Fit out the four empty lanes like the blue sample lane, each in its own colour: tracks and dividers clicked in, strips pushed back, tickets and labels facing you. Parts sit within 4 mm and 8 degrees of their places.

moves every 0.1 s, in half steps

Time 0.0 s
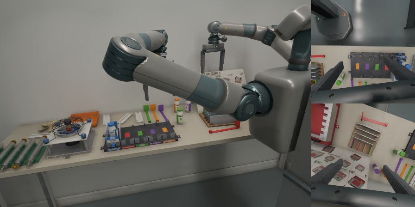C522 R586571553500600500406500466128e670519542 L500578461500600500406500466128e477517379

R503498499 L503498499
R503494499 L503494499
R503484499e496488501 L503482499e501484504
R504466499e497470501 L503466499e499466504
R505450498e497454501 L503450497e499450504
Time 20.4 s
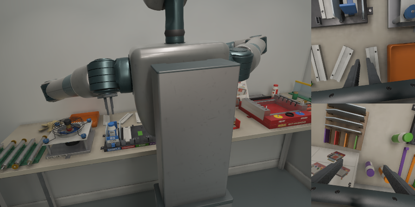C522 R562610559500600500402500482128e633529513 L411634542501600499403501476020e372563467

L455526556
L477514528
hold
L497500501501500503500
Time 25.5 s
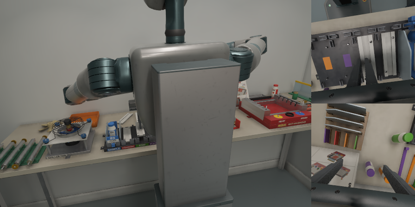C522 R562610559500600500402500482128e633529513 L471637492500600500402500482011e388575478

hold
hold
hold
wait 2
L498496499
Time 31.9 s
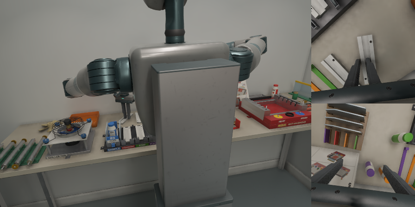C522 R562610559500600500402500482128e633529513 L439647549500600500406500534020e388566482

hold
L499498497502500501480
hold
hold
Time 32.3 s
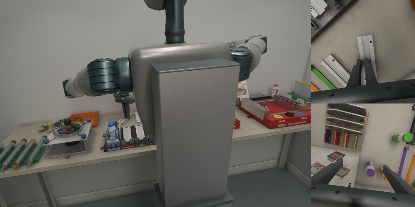C522 R562610559500600500402500482128e633529513 L439647549500600500406500534011e388566482

hold
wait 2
L501480498
L501460496
L512426485501496498500
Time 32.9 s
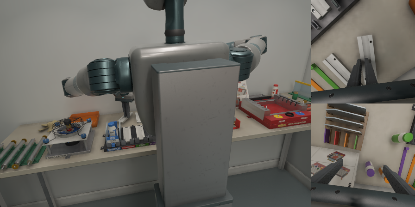C522 R562610559500600500402500482128e633529513 L439644549500600500406500534011e387564482

L526406469498492499500
L553414440500484500500
L579438413498476499500
L599470393498472499500
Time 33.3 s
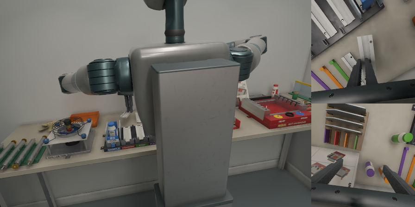C522 R562610559500600500402500482128e633529513 L449630539500600501403500524011e385559482

L609486383498468499500
L613496378498468499500
L613500376498466499500
L613500376498466499500
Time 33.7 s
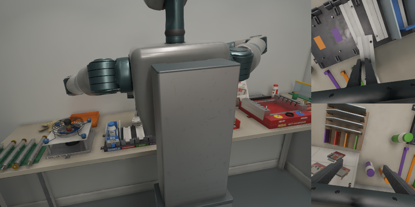C522 R562610559500600500402500482128e633529513 L468629518500600501400500504011e389563484

L613500376498466499500
L604502386498470499500
L590504400499474497500
L564522427499480497500
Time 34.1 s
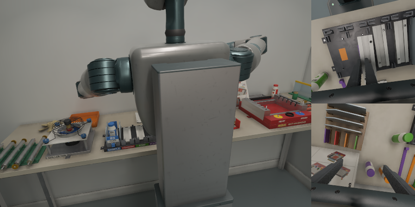C522 R562610559500600500402500482128e633529513 L484630501500600501401500488011e401570490

L539538456
L516546478498494499500
L505540491
L499524496
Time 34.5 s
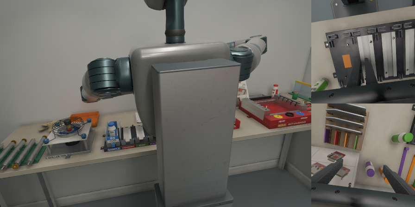C522 R562610559500600500402500482128e633529513 L489637495500600499402500482011e405576489

L499510497
hold
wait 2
L498500499
L498504499502500501500
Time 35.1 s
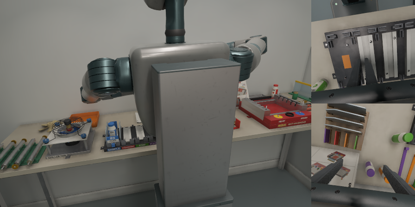C522 R562610559500600500402500482128e633529513 L489638496500600500402500482011e405577489

L498510499
L499512497
L499514497
L499516497
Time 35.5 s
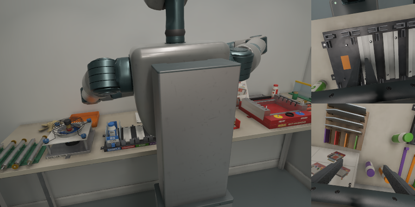C522 R562610559500600500402500482128e633529513 L489641496500600500402500482011e405578489

L499518497
L499520497
L499524497
L499530497
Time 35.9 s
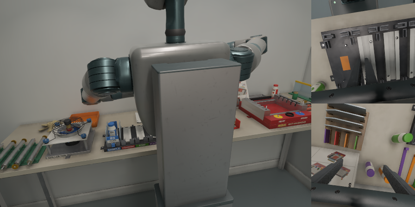C522 R563610559500600500402500482128e633529513 L489642496499600501402499482011e406579488

L499530497
hold
hold
L499514497
L499502497501500498510
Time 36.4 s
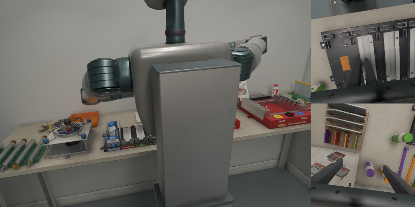C522 R562610559500600500402500482128e633529513 L489642496499600500402499482011e406579488

L499498497501500498509
hold
hold
L497496497500500500500
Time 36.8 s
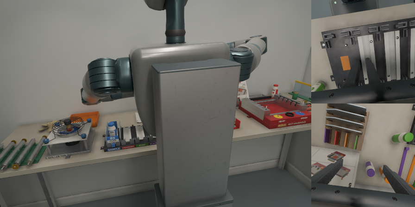C522 R563610559500600500402500482128e633529513 L490642496500600500402500482020e405579488

L499484497
L498472499
L495460507
L486458521
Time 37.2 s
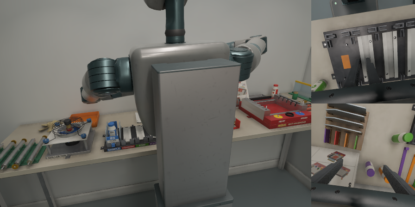C522 R562610559500600500402500482128e633529513 L489639496500600500402500482020e405577489

L469470546
L451488574
L436500598
L428504615
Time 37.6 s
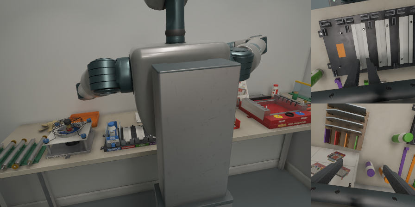C522 R562610559500600500402500482128e633529513 L482635507500600500402500482020e400571489

L423504623
L422504625
L422504625503500499500
L424504622
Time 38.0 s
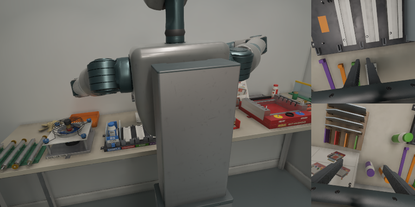C522 R562610559500600500402500482128e633529513 L469636530500600499402500482020e395567487

L428504615
L435502602
L452500576
L468500548
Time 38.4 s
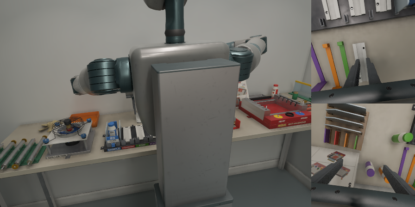C522 R562610559500600500402500482128e633529513 L457637548501600499402500482020e396564489

L486500523
L495498509
hold
hold
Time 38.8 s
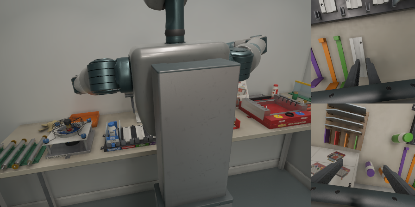C522 R562610559500600500402500482128e633529513 L456637552500600500402500482020e397563490

hold
L499510497
L499524497
L499538497
L499544497
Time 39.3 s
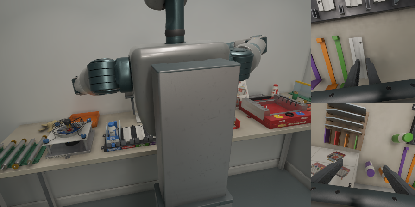C522 R562610559500600500402500482128e633529513 L456641552500600500402500482020e397565489

L499542497
L499532497
L499518497
hold
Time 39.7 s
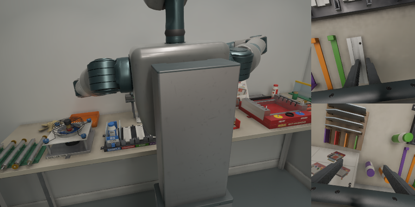C522 R562610559500600500402500482128e633529513 L456647552500600500402500482020e398568489

hold
hold
L501498498500500500480
hold
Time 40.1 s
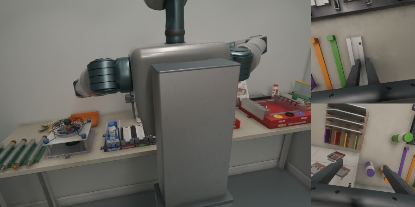C522 R562610559500600500402500482128e633529513 L456647552500600500402500482011e398568489

hold
hold
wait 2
L499484497
L502464494
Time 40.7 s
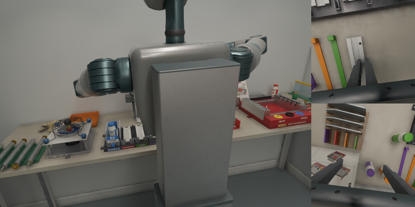C522 R562610559500600500402500482128e633529513 L456646552500600500402500482011e398568489

L513432481
L528410463
L550414435
L570434408e502490505
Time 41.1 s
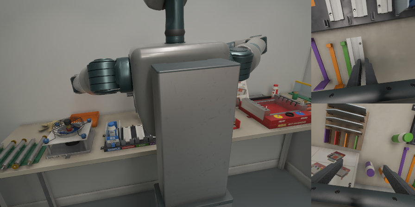C522 R562610559500600500402500482128e633529513 L462633544500600501402500482011e396562489

L587462391
L595482381
L598496378
L599500376
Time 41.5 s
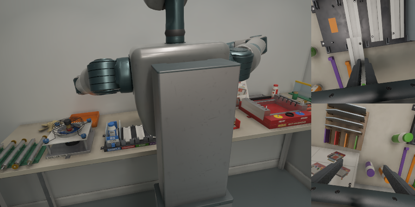C522 R562610559500600500402500482128e633529513 L478629524500600501402500482011e399564491

L601500376
L598500378
L588500389
L575506406
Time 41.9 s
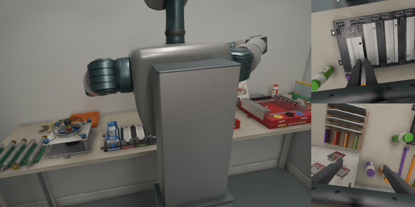C522 R563610559500600500402500482128e633529513 L495629504500600501402500482011e409569495

L551522433
L530540457
L513544481
L503538491
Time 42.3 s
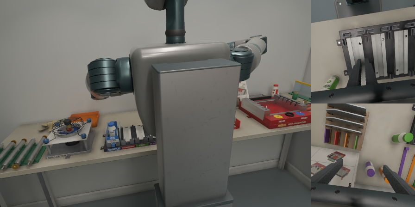C522 R562610559500600500402500482128e633529513 L500636497500600500402500482011e416575495

L499522497
hold
hold
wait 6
L498502499
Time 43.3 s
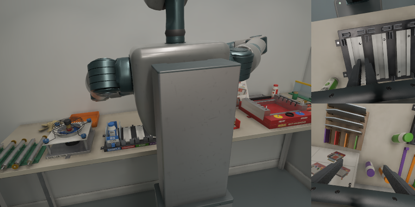C522 R562610559500600500402500482128e633529513 L500638497500600500402500482011e416577495

L498504499
L497510497
L497512497
L499514497
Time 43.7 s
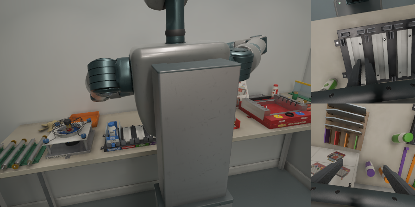C522 R562610559500600500402500482128e633529513 L500640497500600500402500482011e416578494

L499516497
L499518497
L499520497
L499522497
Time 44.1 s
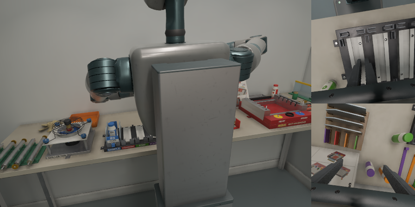C522 R562610559500600500402500482128e633529513 L500642497500600500402500482011e415579493

L499530497
hold
hold
hold
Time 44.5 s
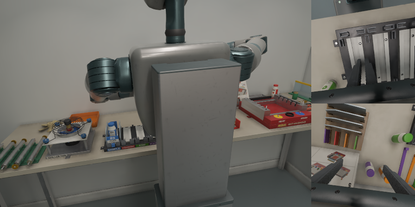C522 R562610559500600500402500482128e633529513 L500642497501600500402501482011e415579493

L497514497
L497502497500500500510
L497498497500500500509
L499498497
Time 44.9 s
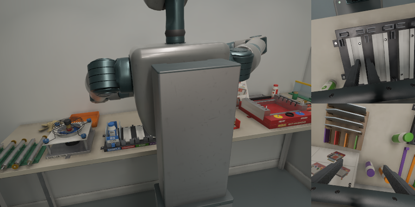C522 R562610559500600500402500482128e633529513 L500642497501600500402501482020e415579493

hold
L501496498
L499484497
L499466497
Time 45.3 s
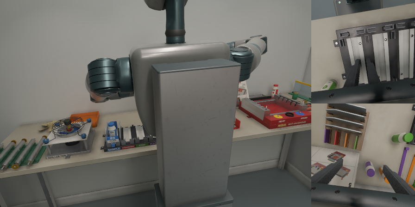C522 R563610559500600500402500482128e633529513 L500641497500600500402500482020e415579494

L498438499e504472514
L499420497e508458520
L499422497e502442524
L499438497e502434524
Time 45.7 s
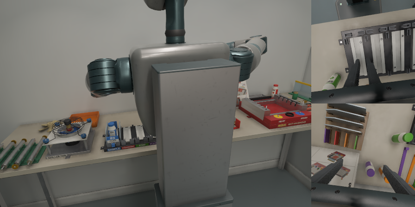C522 R562610559500600500402500482128e633529513 L500629497500600501402501482020e416572497

L499464497e498450516
hold
hold
hold
hold
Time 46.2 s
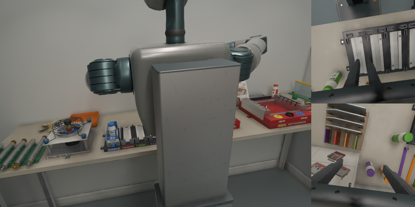C522 R562610559500600500402500482128e633529513 L500626497500600500402500482020e416565499

B500496500
B499489500
B498480500
B497472500
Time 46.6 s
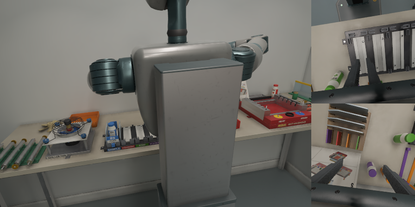C522 R566610559500600500402500482128e637529513 L504626498501600500402501482020e420565499

B497464500
B496457500
B495451500
B495446500
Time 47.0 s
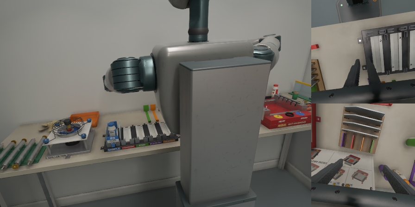C522 R584610561500600500402500482128e655529515 L522626499501600500402501482020e438565501

B495441500
B494437500
B494435500
B494433500
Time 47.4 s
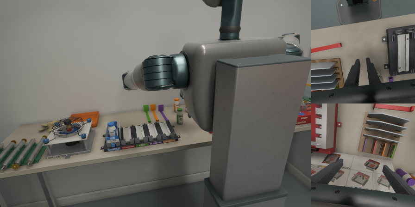C522 R611610564500600500402500482128e682529518 L549626502500600500402501482020e465565503

B494432500
B494432500
B494433500
B494436500
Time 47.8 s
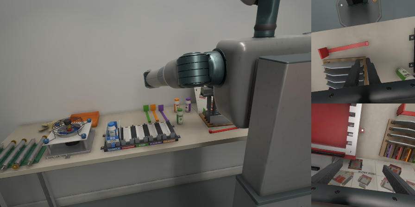C522 R641610566500600500402500482128e711529520 L579626505500600500402500482020e494565506

B494439500
B495443499
B495448500
B496454500
